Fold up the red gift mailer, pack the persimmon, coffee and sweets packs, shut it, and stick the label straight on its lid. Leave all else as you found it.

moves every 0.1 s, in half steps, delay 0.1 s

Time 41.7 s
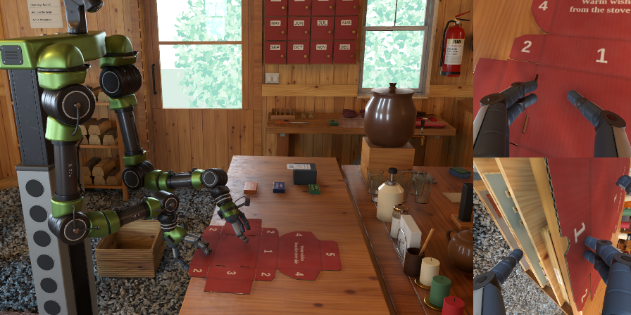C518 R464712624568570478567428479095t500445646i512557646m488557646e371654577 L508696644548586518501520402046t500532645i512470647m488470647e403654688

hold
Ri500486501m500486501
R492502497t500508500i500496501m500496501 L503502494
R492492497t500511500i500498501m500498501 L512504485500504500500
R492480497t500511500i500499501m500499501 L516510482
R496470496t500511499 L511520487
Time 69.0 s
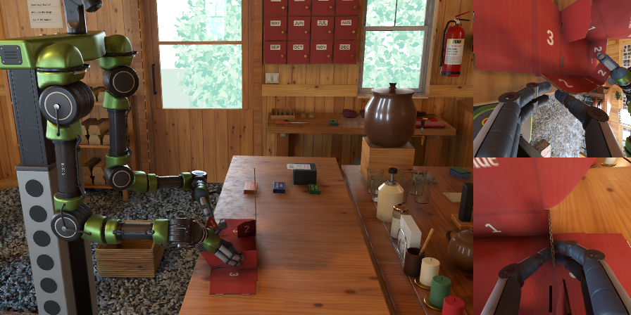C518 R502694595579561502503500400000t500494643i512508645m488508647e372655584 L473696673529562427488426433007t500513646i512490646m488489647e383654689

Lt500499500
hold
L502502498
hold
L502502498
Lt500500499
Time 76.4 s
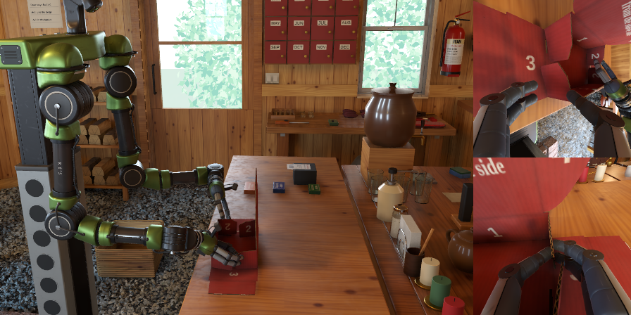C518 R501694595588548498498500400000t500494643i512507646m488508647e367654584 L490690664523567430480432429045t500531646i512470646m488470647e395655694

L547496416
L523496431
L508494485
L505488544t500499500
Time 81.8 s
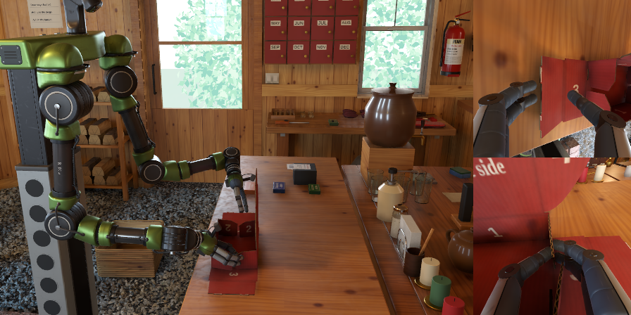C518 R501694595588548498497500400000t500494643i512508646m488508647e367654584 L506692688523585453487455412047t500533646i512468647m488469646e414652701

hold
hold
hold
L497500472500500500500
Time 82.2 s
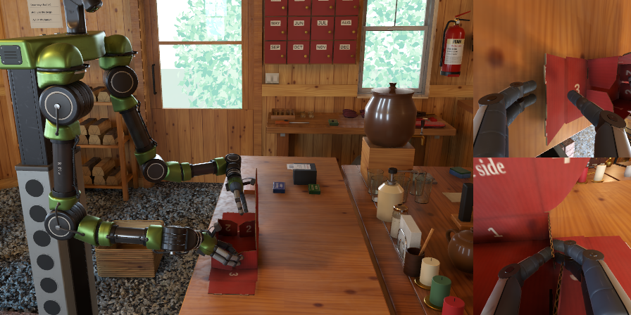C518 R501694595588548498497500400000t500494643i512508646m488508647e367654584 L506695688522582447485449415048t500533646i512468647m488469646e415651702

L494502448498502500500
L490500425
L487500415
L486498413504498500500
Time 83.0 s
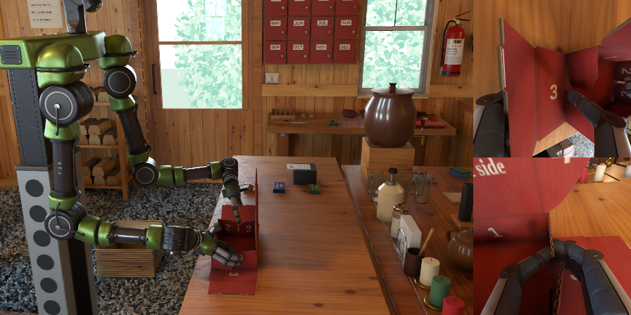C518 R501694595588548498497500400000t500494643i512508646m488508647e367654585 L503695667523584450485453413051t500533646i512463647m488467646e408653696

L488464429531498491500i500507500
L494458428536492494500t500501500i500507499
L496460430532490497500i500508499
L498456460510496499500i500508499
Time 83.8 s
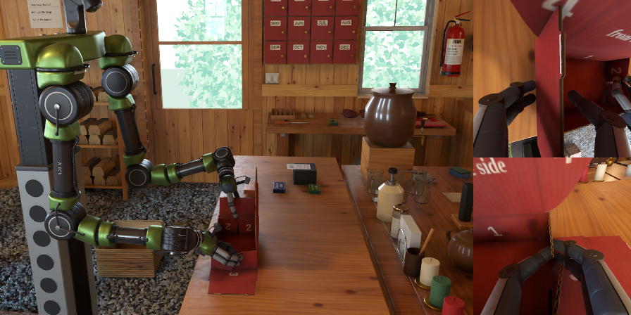C518 R501694595588548498498501400000t500494643i512508646m488508647e367654585 L501681656527587460483463409048t500533645i512469647m488468647e403654693

R496522500499500488500 L512448589453502495500
R496518500498500486500 L517464603461498492500i500502499
R496514500498500482500 L521482616466494488500
L524500626472492487500i500497500
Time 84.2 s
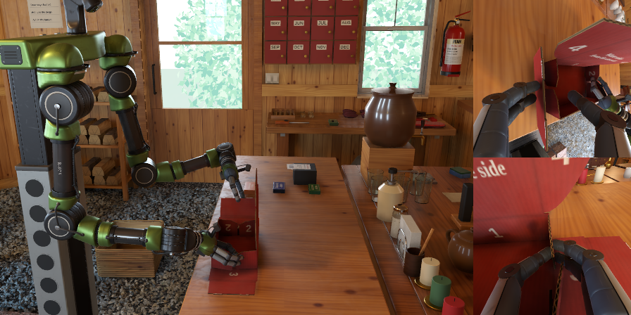C518 R501694595589546498497501400000t500494643i512508646m488508647e366654585 L503673671530573439481442421045t500533645i512473646m488468647e406654697

L524516626474490487500i500495501
L520548606479492488500i500495501
L513576581483494492500
L505568546
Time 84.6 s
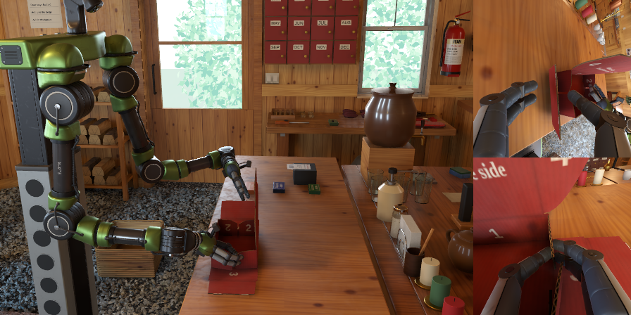C518 R501694595589545498497501400000t500494643i512507646m488508647e366654585 L507677690538561431480432429047t500533645i512469646m488468647e411652703

L502542520496498498500
hold
hold
hold
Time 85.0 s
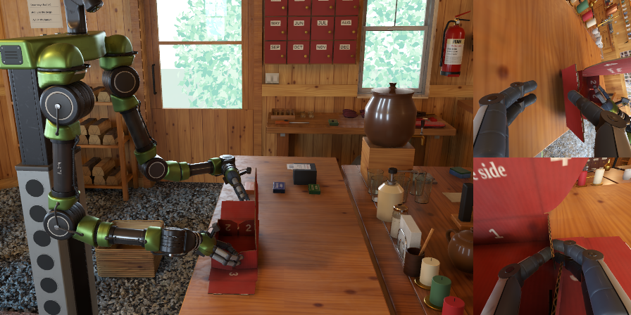C518 R501694595589545498497501400000t500494643i512507646m488508647e366654585 L508684695539558429480430431048t500533645i512468647m488468647e414651706

hold
R498516502496498486500 L499518474500506500500
L498532448500514500500
R498516502496500484500 L500524424500520500500
L501500413500522500500
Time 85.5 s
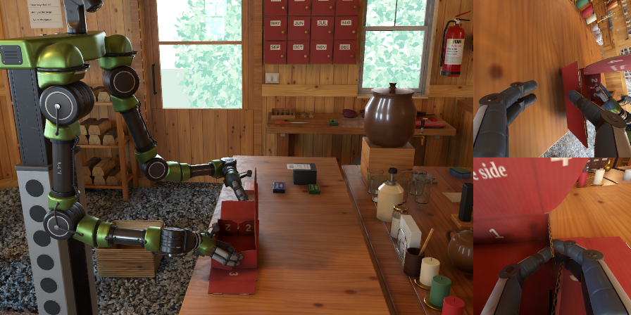C518 R501694595590544498498501400000t500494643i512507646m488508647e366654585 L508687690536558427477430432048t500533645i512468647m488468647e415651705

L500474409500522500500
L500462409500522500500
L498462408500518500500
L497472404500516500500t500501500i500499500m500499500
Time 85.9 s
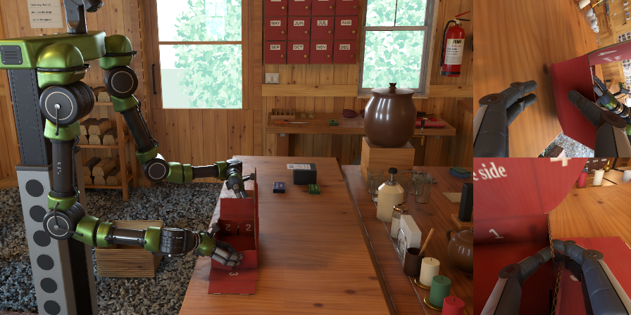C518 R501694595590544498497501400000t500494643i512507646m488508647e366654585 L508683676527558424469430436048t500533645i512468647m488468647e417651702

L498488406
L498504410500506496500t500502500
L499516416499504494500
L497524422501500492500t500500501i500501500m500501500
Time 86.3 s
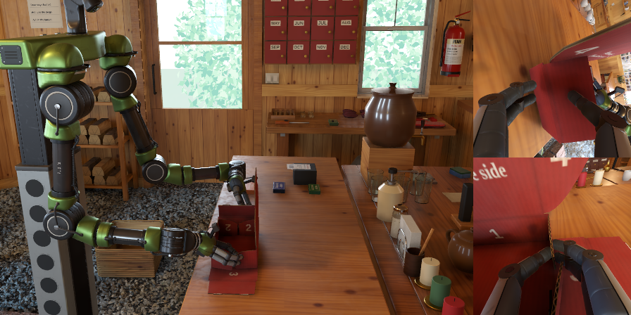C518 R501694595590544498497501400000t500494643i512507646m488508647e366654585 L507681661523558422465430437048t500533645i512468647m488468647e417651699

L498526442511494487500t500496500i500503500m500503500
L496526462522488481500t500490498i500507499m500507499
L496524478532482476500t500482495i500513497m500513497
L496524486535478474500t500478493i500516496m500516496
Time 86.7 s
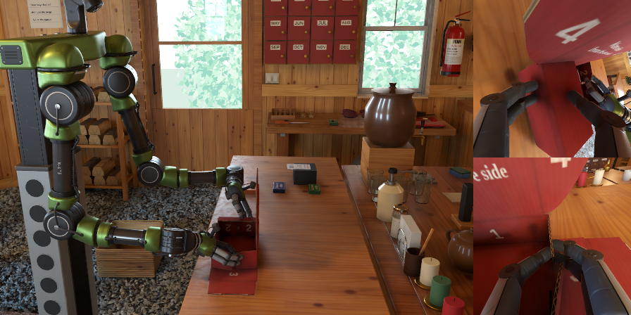C518 R501694595590544498497501400000t500494644i512507646m488508647e366654585 L507685653530561427462438432043t500530645i512471646m488471646e413652696

L497524488536476476500t500487496i500510498m500510498
L497524488536476478500t500497500i500504500m500504500
L499526490534474480500t500504502i500499500m500499501
R498516504497500488500 L501528492534474480500t500507503i500496501m500496502
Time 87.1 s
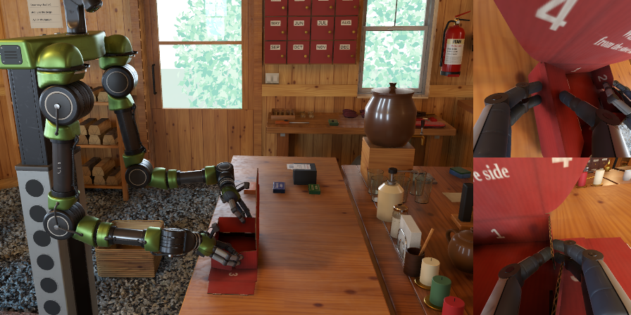C518 R501694595590544498498501400000t500494644i512508646m488508647e366654585 L508688652547569445464458417025t500519642i512477645m488477644e402654694

R498512504498500496500 L501526494534472480500
R500506504496498504500 L504522498534472480500t500501501i500497501
R500500504498496514500 L504516502530472483500t500495500i500504500m500504500
R500496502498494520500 L502514504529472485500t500493499i500505499m500505499
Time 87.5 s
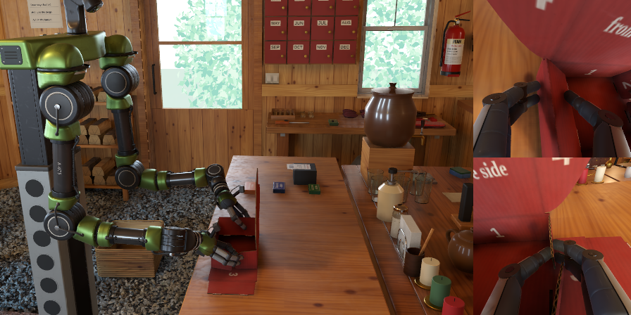C518 R501694595588547499498501400000t500494644i512508646m488508647e366654585 L508692651562571466474478406036t500527645i512474646m488474646e393655693

R500494502498496518500 L503512506525476485500t500493499i500506499m500506499
L500510504521480488500t500492498i500506499m500506499
L500508504513486491500t500492498i500506499m500506499
R498502498 Lt500492498i500506499m500507499
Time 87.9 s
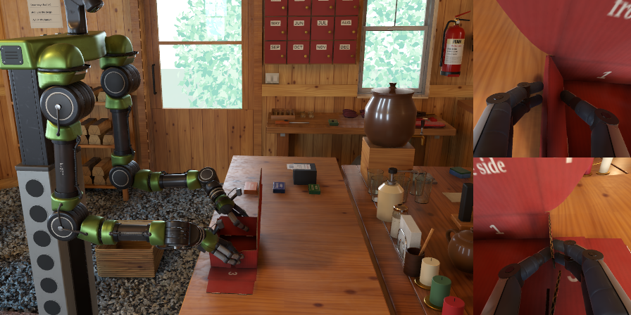C518 R501693595584555500500500400000t500494644i512507646m488508647e368654584 L509694653570570484486492401024t500520644i512479645m488479645e388655694

Lt500492498i500507499m500507498
Lt500492498i500507499m500508498
Lt500491497i500507498m500508498
L498502498502498498500t500490497i500508498m500509498
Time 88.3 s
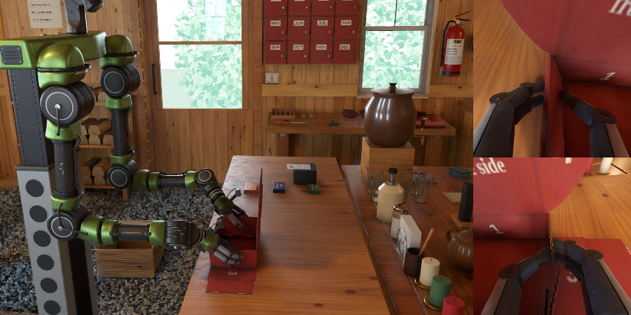C518 R501693595584555500500500400000t500494644i512507646m488508647e369654584 L509694653571569487488494401019t500518643i512482645m488482645e387655694

L500508498507492491500t500489496i500509497m500510497
L502512498512484481500t500488496i500509497
L502518498512486479500t500488496i500510497m500511497
L500524498508490479500t500487496i500510497m500511497
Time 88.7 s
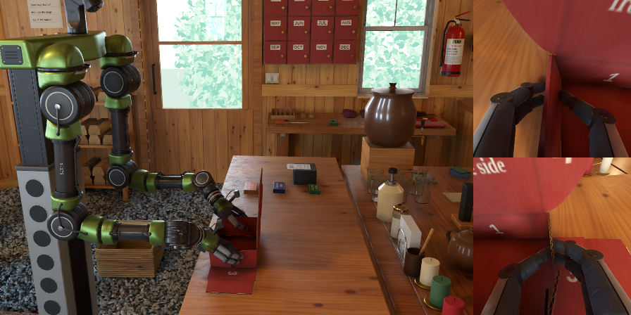C518 R501693595584555500500500400000t500494644i512507646m488508647e369654584 L510694653576565493493498400016t500516643i512483645m488483645e385655695

L500528500502496484500i500511496m500512496
L500532500501498488500t500488496i500512496m500513496
L500534500499500492500t500489496i500514495m500514495
L498536498499500494500t500488495i500513496m500513496
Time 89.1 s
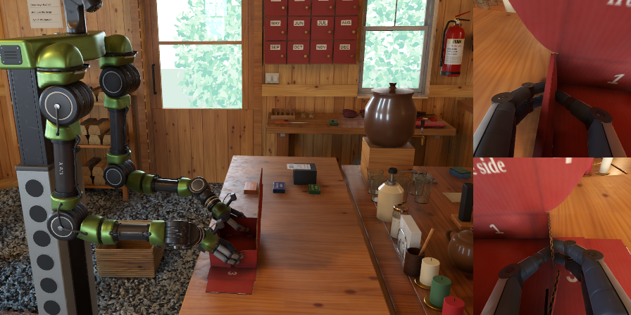C518 R501693595584555500500500400000t500494644i512507646m488508647e369654584 L510696653582558497496501400009t500510642i512485644m488485644e382654696

L498538498499502492500t500488495i500513496m500514496
L498536496t500489495i500514496m500514496
Li500514495m500515495
Lt500488494i500515495
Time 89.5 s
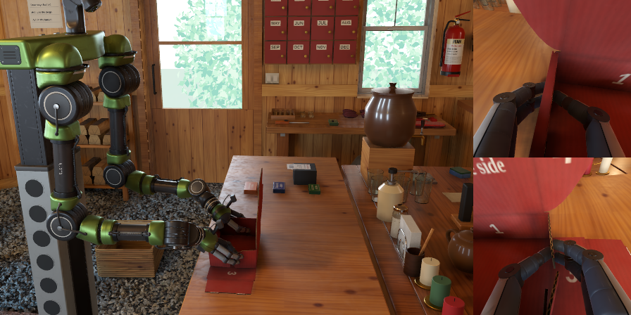C518 R501693595584555500500500400000t500494644i512507646m488508647e369654584 L510697654582557500498503400004t500507641i512486645m488486645e383654696

Li500516494m500516494
Lt500487493
L496532496
hold
L500522498490508501500t500492497i500512496m500512496
L506508503491516507500t500496498i500509497m500509497
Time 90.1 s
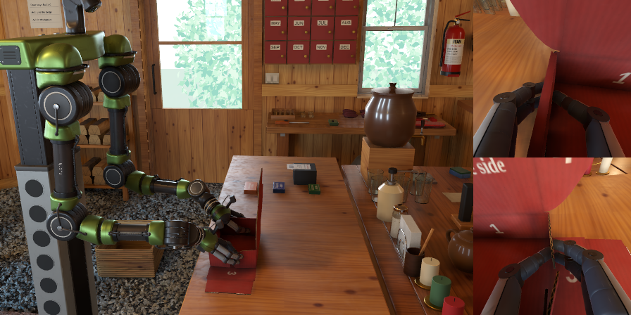C518 R501693595584555500500500400000t500494644i512507646m488508647e369654584 L510697654583555501498505400004t500507640i512486645m488486645e383654696

Rt500512494i500491496m500489495 L511500505489518509500t500498499i500505499m500505499
Rt500499500i500500501m500499500 L508496503t500499500i500501500m500501500
Rt500498500i500502500m500501500 Lt500501500i500499500m500499500
Rt500497500i500503500m500502500 Lt500502500i500498500m500499500
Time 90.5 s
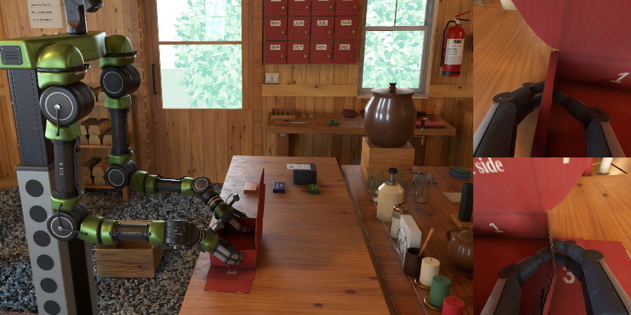C518 R501693595583555500500500400000t500492644i512508646m488509647e368654584 L512697654580560495493501400007t500508641i512484646m488484646e384655695

Rt500497500i500504500m500503500 Lt500502499m500499499
Rt500492501i500508500m500509500 Lt500502500i500500499
Rt500491501 Lt500501500
Rt500493501 Lm500501499
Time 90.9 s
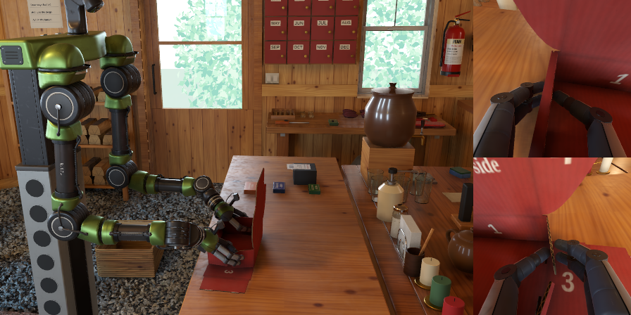C518 R501693595583555500500500400010t500487644i512514646m488514647e369654584 L512697655580559492490500400011t500510641i512483645m488482645e384655695

Rm500502500
L498500498
R498500498501498506500t500496501i500504501m500503500 L494482497501502508500t500507502i500496501m500497500
R500498498500496518500 L488450497502502522500t500510503i500495501m500495501
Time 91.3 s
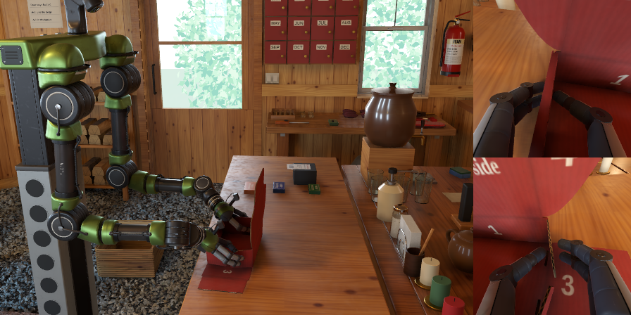C518 R501693595583555500500500400019t500482645i512517646m488518647e369654584 L512697654580559492490500401011t500510641i512483645m488482645e384655695

R502496498501494528500t500495500i500505500m500505499 L480422498506500536500t500511503m500494501
R502494498500496534500i500504500 L476412501509498543500t500508503i500497501
R500484498502498538500t500493500i500507500m500507500 L474420499513494547500t500505502m500499501
R498462498509502541500t500494500i500506500 L473434495515492547500t500503501
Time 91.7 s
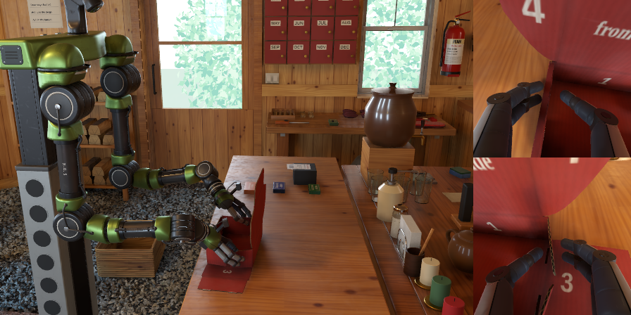C518 R501693595574567502503500400028t500477645i512522647m488522646e373655584 L509686654568573493489501401027t500522645i512478646m488477646e388655694

R496446498513506545500i500505500 L472454479517490546500
R496438496517508546500 L471478457517490546500
R494442483521506544500t500499500 L472508433517492546500
R491452459524502540500 L476538414517494546500
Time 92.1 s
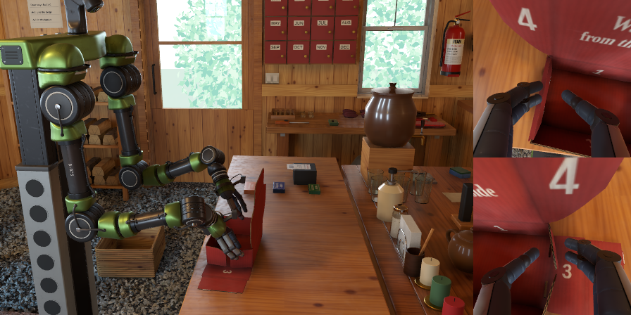C518 R501685595556583506499508400039t500471645i512528647m488527647e382655583 L504680651547588503493507401029t500524645i512478646m488477646e398655691

R488472427530498533500 L481568416514496539500
R484492393533496527500 L485596437
R482506371536494520500 L488602465
R481512361538494518500 L491584487
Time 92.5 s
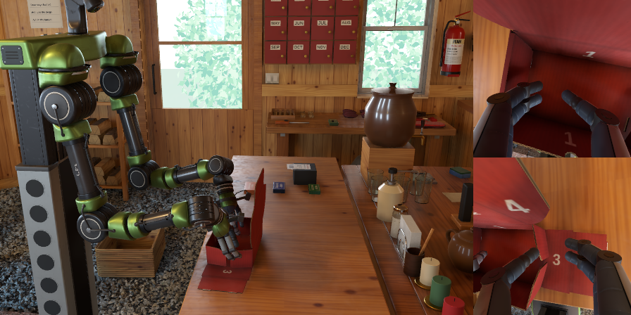C518 R499682584540589521497524403039t500471645i512528647m488527647e393654580 L501691639528595511494514401029t500524645i512478646m488477646e409653685

R482530371536494516500 L492560499
R486556395528494513500 L492546505
R490564427519496508500 L494534505
R494546460
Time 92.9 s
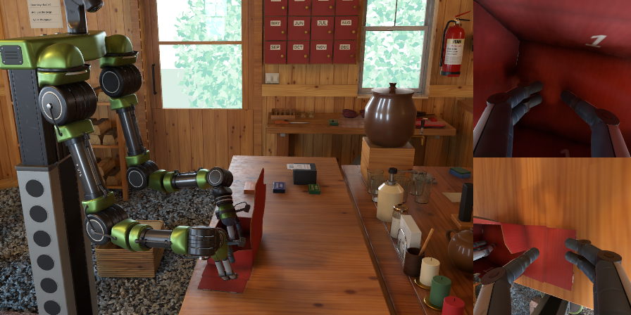C518 R496687564531587539498542409039t500471645i512528647m488527647e402651571 L500699638529595510493513401027t500521644i512478646m488477646e407653686

L493530509t500504503
R500508498 L493530511504500504500t500506503
Lt500507504
hold
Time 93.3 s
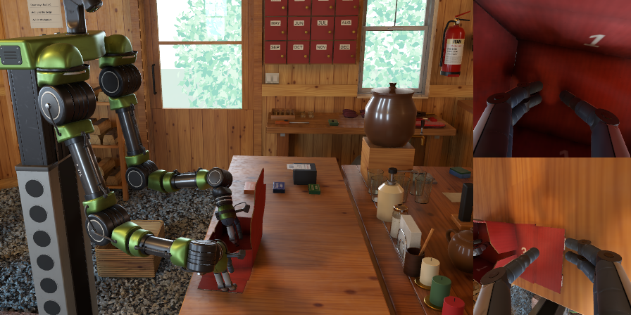C518 R495691561530586542498544410039t500471645i512528647m488527647e405650568 L500700637529595509493511401026t500520643i512478646m488477646e407653686

R498502502 Lt500508504
R487512506500504502500 Lt500509505
R475524511500510502500 Lt500510505
R464534516500514500500 Lt500511505m500500501
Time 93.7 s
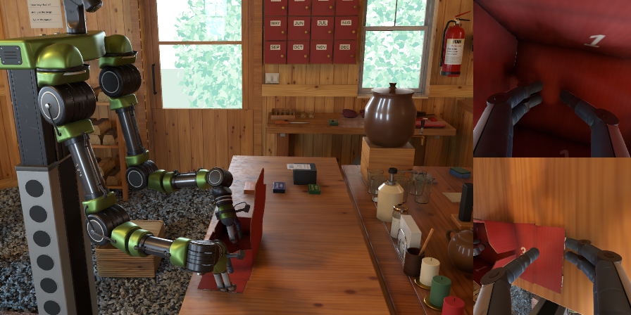C518 R494692562530586541497544410039t500471645i512528647m488527647e404650568 L500700637529595509493511401026t500520644i512478646m488477646e407653686

R462534516500514500500
R472526517500510500500 Lt500512505
R485514514 L495532509m500500499
R498506516 Lt500513504m500500499
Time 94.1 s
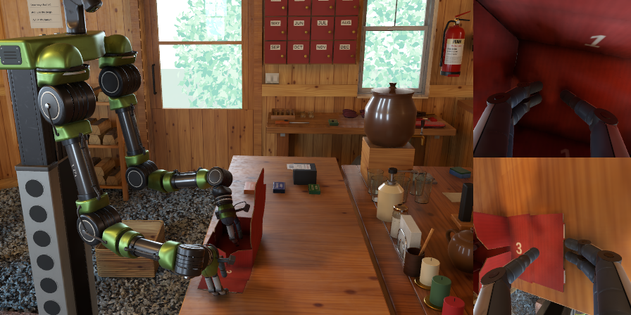C518 R489697564533586539491544411039t500471645i512528647m488527647e397653572 L500699638529595508493511401027t500521645i512478646m488477647e407653686

R504504520m500502500 Lt500513504
R504504522 Lt500514504
R504504520500500500500
R504502516498500500500m500501501 Lt500515504
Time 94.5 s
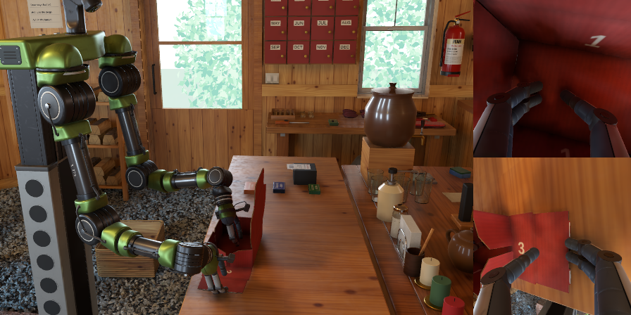C518 R489697567533586538490544411040t500471645i512528647m488529646e395653574 L500699638529595508493511401027t500521645i512478646m488477646e407653686

R504500514496502502500 Lt500516504
R503496512490504503500m500497501
R505492511486504504500m500495501 Lt500517504
R505482511480506504500m500493500
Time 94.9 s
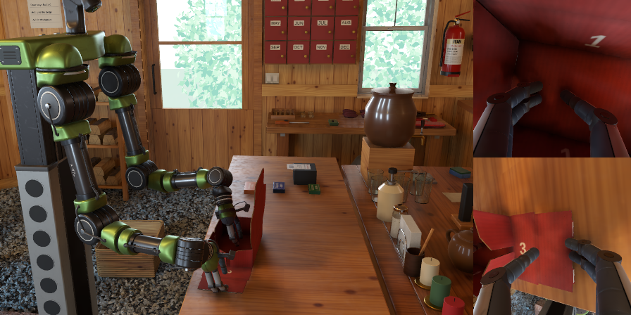C518 R489696568533588534488540409043t500471645i512528647m488534647e394653575 L500699638529595508493511401027t500521645i512478646m488477646e407653686

R506474513475508507500m500491499 Lt500518504
R506468517469508507500m500489498
R507468523467508508500m500487498
R509468529465510508500m500486498 Lt500519503
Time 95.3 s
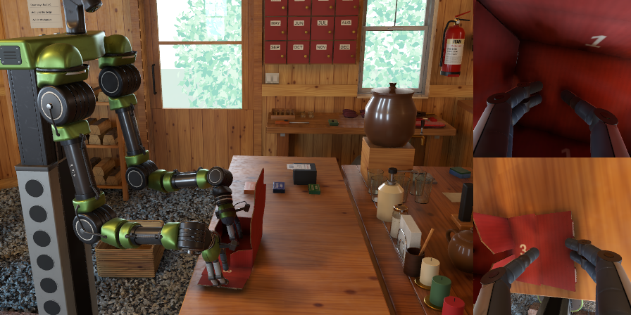C518 R490693570530593519484525405043t500471645i512528647m488535648e392654577 L500699638529595508493511401028t500522645i512478646m488477646e407653686

R510470533465510510500m500485497
R510470535475508507500m500483497
R508472535m500481496 Lt500519504
R508476535m500480495 Lt500519504
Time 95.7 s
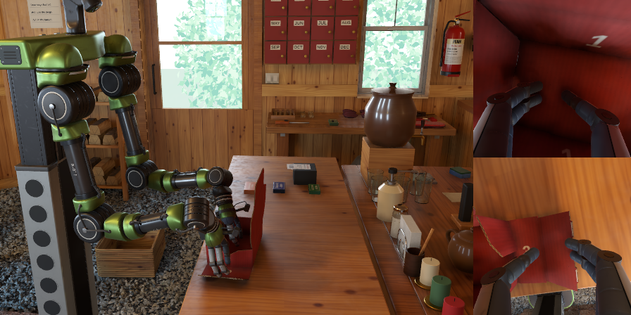C518 R491687574527596500478506403043t500471645i512528647m488535648e392654580 L500699638529595508493511401029t500523645i512478646m488477646e407653686

R508480533500502500500m500480495 Lt500520504
R505488528m500479495
R504496516504500500500t500496500i500504500m500484496
R499498488516496498500
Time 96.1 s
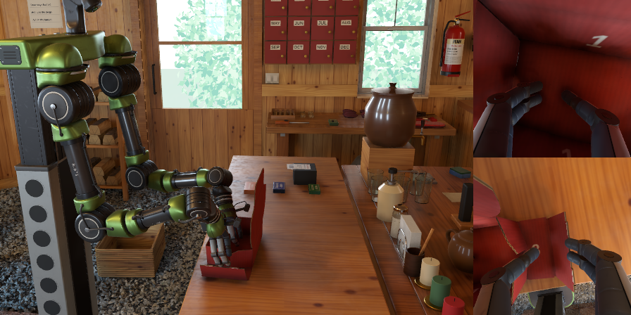C518 R492683578527596498477504403040t500471645i512528647m488528646e392654580 L500699638529595508493511401029t500523645i512478646m488477646e407653686

R495500458528492495500m500491498
R491512437537490492500m500495499 Lt500520504
R488522429541490489500m500506502
R487538437543490489500m500512503
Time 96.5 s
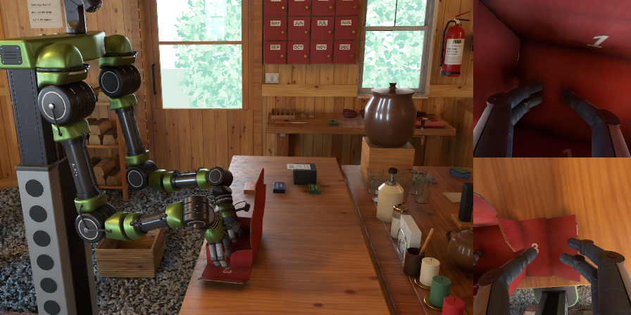C518 R491684573529595513482518403041t500467645i512532647m488519643e393654579 L500699638529595508493510401030t500524645i512478646m488477646e407653686

R489548451543488489500m500512503 Lt500520505
R493556469543488489500 Lt500519505
R496558480541490489500
R497544490529492493500m500502500 L494534503
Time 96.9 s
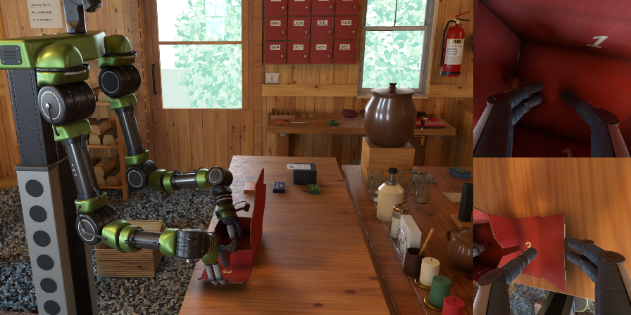C518 R490691566533587537490542410047t500467645i512532647m488530647e395653574 L500699638529595508493510401030t500524646i512478646m488477646e407653686

hold
R500510498 Lt500520504
hold
hold
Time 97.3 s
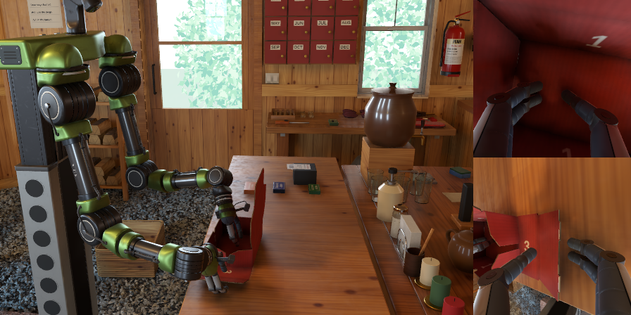C518 R489695566534582546493551414047t500467645i512532647m488532647e397652572 L500699638529595508493511401029t500523646i512478646m488477646e407653686

hold
Lt500521503
hold
R502504498
hold
hold
Lt500521503
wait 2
R502502522502500500500
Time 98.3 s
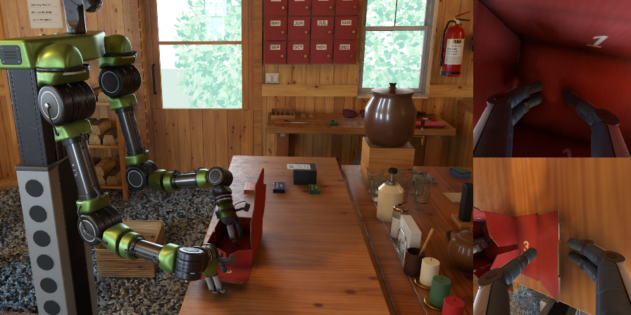C518 R490695566534582546493551414047t500467645i512532647m488532647e397652572 L500699638529595508493511401030t500524645i512478646m488477646e407653686

R503502548504500500500 Lt500521504
R506502572
R507500582
R509498583498502500500
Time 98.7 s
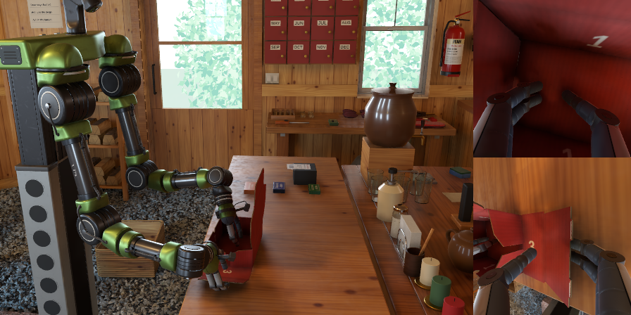C518 R490695572534581547493552415047t500467645i512532647m488532647e396653574 L500699638529595508493511401030t500524645i512478646m488477646e407653686

R509498582492502501500
R507494578486500498500 Lt500522504
R502490576479496494500
R504476572473498497500i500495499
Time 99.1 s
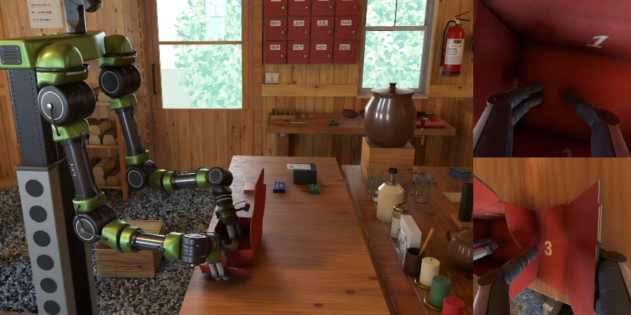C518 R491695585534583544493549413050t500467645i512536647m488534647e392654578 L500699638529595508493511401029t500524645i512478646m488477646e407653686

R506466570468502500500t500501500i500498499
R508460570466506504500t500506499i500495499m500496499
R511460565468508503500t500510498i500492499m500493499
R508456535490502501500t500509498i500491499
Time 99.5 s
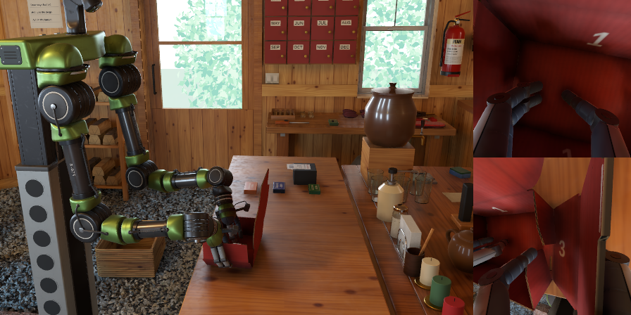C518 R492690596535589529492533406049t500469645i512537647m488533647e388655582 L500699638529595508493511401030t500524645i512478646m488477646e407653686

R500450496514496496500m500492499
R493440456535494490500t500491502i500497500m500499500
R490438431543494487500m500502500
R489442415544496483500
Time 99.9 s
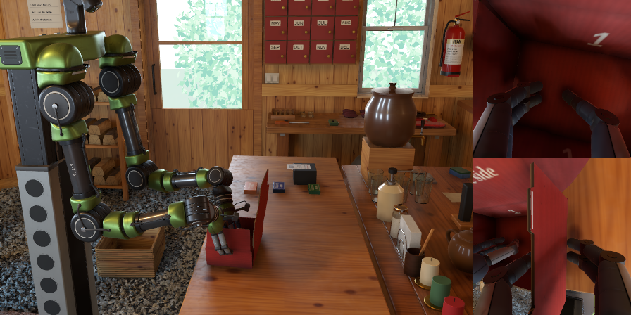C518 R493683599535589530493534406037t500476644i512531646m488529646e388654582 L500699638529595508493511401030t500524645i512478646m488477646e407653686

R490450405542498483500i500501500m500502500
R490466390538502482500t500499500
R493484378530506481500m500500501
R492502368526510479500m500499500
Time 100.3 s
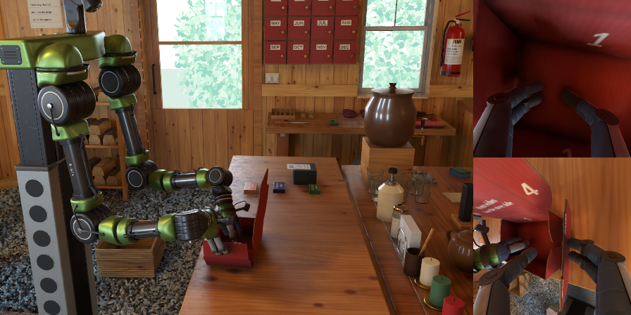C518 R491673585542575550498556417048t500467646i512532647m488532647e390654578 L500699638529595508493511401030t500524645i512478646m488477646e407653686

R492520368522510481500m500499500
R494552388518508484500
R495578414515506488500
R496570448
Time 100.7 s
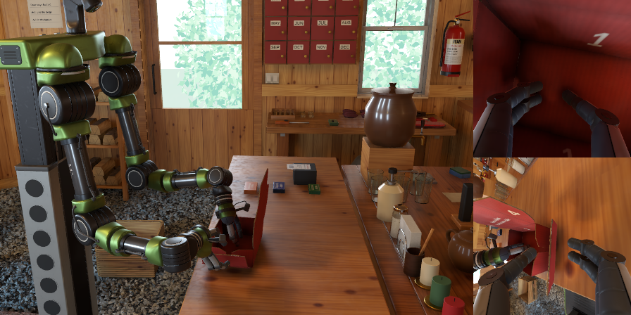C518 R490675565553562558501567426048t500467646i512532646m488532647e393653573 L500699638529595508493511401030t500524645i512478646m488477646e407653686

R497544474
R499518490502500500500
hold
hold
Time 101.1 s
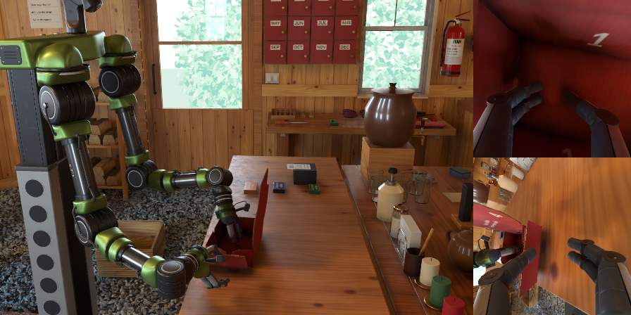C518 R489684558555558559503570429048t500467646i512532646m488532647e395653569 L500699638529595508493511401030t500524645i512478646m488477646e407653686

hold
R509518525498494500500
R516530551498486500500
R522522572500480500500
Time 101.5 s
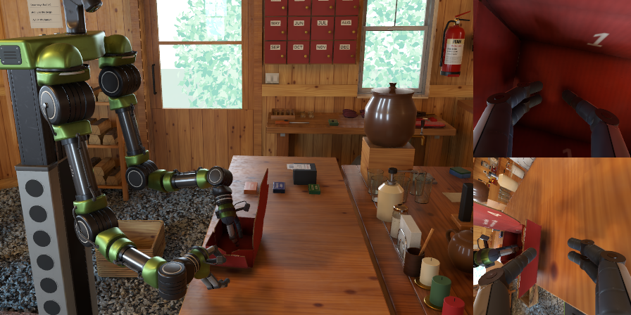C518 R490685560554558560504570429048t500467646i512532646m488532647e395652569 L500699638529595508493511401030t500524645i512478646m488477646e407653686

R523500580500476500500
R523476582500476500500
R523466584500478502500
R524466586500482500500
